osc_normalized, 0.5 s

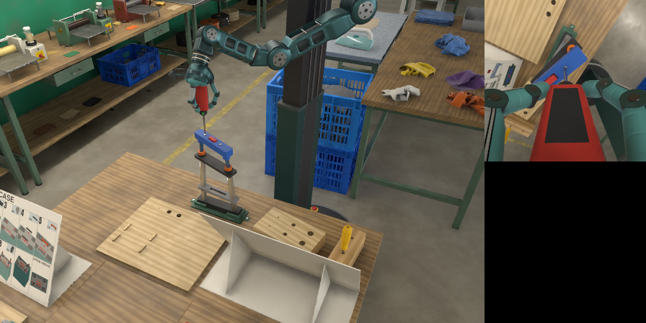R -247 -509 489, 0 2 -100, -14 99 2, 41, tips 0 -29 152, 26 15 152, -24 14 151. Base. Camera 648 -1446 1166, -49 64 -59, 80 60 -2

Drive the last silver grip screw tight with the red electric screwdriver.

[-0.004, -0.004, 0.031, -0.005, -0.008, 0.129, 0.64, 0.000, 0.000, 0.000, 0.000, 0.000, -0.006, 0.000, 0.000, 0.000, 0.000, 0.000, 0.000]
